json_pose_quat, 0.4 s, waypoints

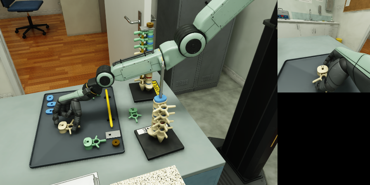R 838 -98 34, 35 37 -86, 75 -66 3, 44, tips 20 12 149, 20 100 150, 8 52 90, -14 48 80. Base. Camera 766 610 686, -26 -75 -60, -95 32 0
{"arm": {"position": [0.838, -0.098, 0.034], "rotation": [0.098, -0.877, -0.401, -0.247], "gripper": 0.044, "thumb": [0.020, 0.012, 0.149], "index": [0.020, 0.100, 0.150], "middle": [0.008, 0.052, 0.090], "ring": [-0.014, 0.048, 0.080]}, "base": [0.000, 0.000, 0.000]}

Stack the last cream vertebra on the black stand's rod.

{"arm": {"position": [0.838, -0.098, 0.024], "rotation": [0.097, -0.877, -0.400, -0.248], "gripper": 0.045, "middle": [0.008, 0.052, 0.089], "ring": [-0.014, 0.048, 0.079]}}
